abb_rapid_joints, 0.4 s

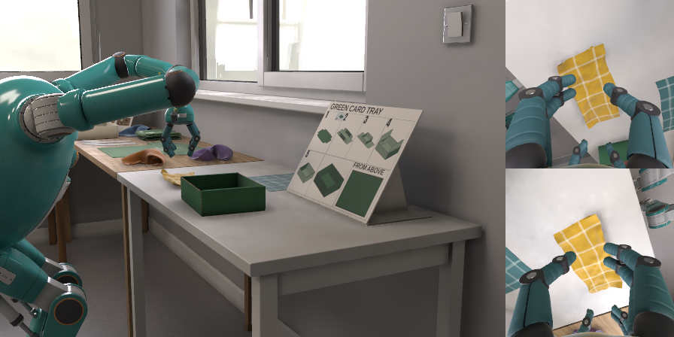R joints 129 54 -73 105 103 -94 -75, 482 -55 108, 0 0 -100, -91 41 0, 40, tips 0 -29 146, 12 28 146, -12 28 146. L joints 145 59 -98 100 -68 80 42, 525 97 106, 2 0 -100, 91 -42 2, 40, tips 0 29 145, 12 -28 146, -12 -28 146. Torso joints 272. Base. Camera 26 -1835 365, 36 92 -17, 93 -37 -1
T_ROB_R: MoveAbsJ [129.2,54.1,-73.3,105.1,102.7,-94.1,-75.5], vmax, fine, tool0;
T_ROB_R: g_MoveTo 40.1;
T_ROB_R: Set_thumb [0.0,-29.0,145.5];
T_ROB_R: Set_index [11.5,28.0,146.5];
T_ROB_R: Set_middle [-11.5,28.3,146.4];
T_ROB_L: MoveAbsJ [144.8,59.5,-98.3,100.0,-68.4,79.8,41.9], vmax, fine, tool0;
T_ROB_L: g_MoveTo 40.4;
T_ROB_L: Set_thumb [0.0,29.3,145.4];
T_ROB_L: Set_index [11.5,-28.1,146.4];
T_ROB_L: Set_middle [-11.5,-28.2,146.4];
Set_torso [272.0];
Set_base [0.0,0.0,0.0];

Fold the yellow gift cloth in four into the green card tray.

T_ROB_R: MoveAbsJ [129.1,53.5,-73.4,103.4,103.0,-94.3,-75.9], vmax, fine, tool0;
T_ROB_R: g_MoveTo 40.3;
T_ROB_R: Set_thumb [0.0,-29.6,145.5];
T_ROB_R: Set_index [11.5,28.1,146.4];
T_ROB_R: Set_middle [-11.5,28.2,146.5];
T_ROB_L: MoveAbsJ [145.2,57.9,-99.5,96.8,-67.3,80.3,39.0], vmax, fine, tool0;
T_ROB_L: g_MoveTo 40.8;
T_ROB_L: Set_thumb [0.0,29.6,145.3];
T_ROB_L: Set_index [11.5,-28.4,146.4];
T_ROB_L: Set_middle [-11.5,-28.3,146.3];
Set_base [0.0,-0.1,0.0];
